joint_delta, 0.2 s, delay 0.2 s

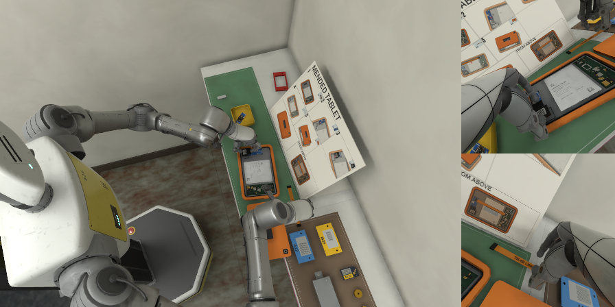R joints 42 53 -64 113 21 -75 95, 646 -231 30, 7 11 -99, 94 -33 3, 9, tips 17 33 122, 18 69 124, 7 47 80, -11 44 71. L joints 29 26 -41 112 26 -77 36, 606 60 28, -5 -13 -99, -91 41 -1, 18, tips 16 -27 123, 18 -72 124, 7 -49 67, -11 -47 60. Torso joints 740. Base. Camera 373 -367 1075, 15 39 -91, 88 -47 -6

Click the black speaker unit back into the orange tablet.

R500500500500500500500499t500500500i500500500m500500500r500500500 L490495497487492515500485t497486496i502514494m500500500r500500500 B500500500
